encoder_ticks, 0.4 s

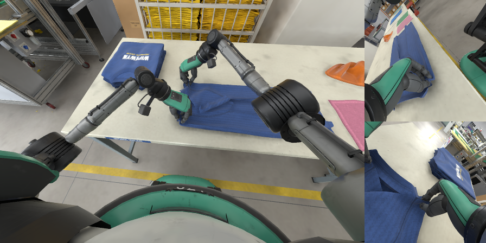R joints 71 0 -45 38 73 -77 -67, 604 33 833, -1 0 -100, 0 100 0, 0, tips 16 35 124, 21 48 125, 8 47 125, -13 47 122, -28 49 109. L joints 34 35 -39 115 70 -80 -39, 390 44 835, -1 -1 -100, 0 100 -1, 0, tips 14 -39 125, 26 -52 125, 4 -54 126, -12 -48 122, -27 -50 110. Torso joints 237. Base. Head 6 53. Camera 129 8 1271, 49 6 -87, 10 -100 -1
2853,2046,1533,2481,2883,1176,1281,0,16,35,124,21,48,125,8,47,125,-13,47,122,-28,49,109,2438,2446,1602,3351,2850,1134,1606,0,14,-39,125,26,-52,125,4,-54,126,-12,-48,122,-27,-50,110,237,0,0,2048,2113,2647

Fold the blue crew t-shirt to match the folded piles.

2868,2091,1552,2573,2889,1114,1337,0,19,66,110,19,30,116,5,39,121,-13,47,122,-27,48,109,2509,2414,1604,3376,2866,1067,1685,0,19,-72,108,20,-37,118,5,-43,121,-12,-47,122,-27,-49,110,237,0,0,2048,2113,2647
